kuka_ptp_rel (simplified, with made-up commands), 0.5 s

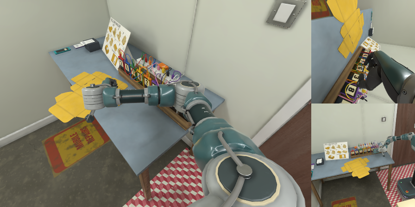R joints 63 41 -73 98 10 -98 27, 621 -266 976, 3 -78 -62, 100 5 -1, 17, tips 17 24 107, 17 70 108, 6 44 74, -10 40 66, -21 39 59. Torso joints 721. Base. Head -41 46. Camera 115 -57 1443, 52 -45 -72, -66 -75 0

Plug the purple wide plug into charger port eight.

PTP_REL {A1 -1.00, A2 -2.46, A3 -1.96, A4 -5.11, A5 -3.20, A6 3.74, A7 -0.44}
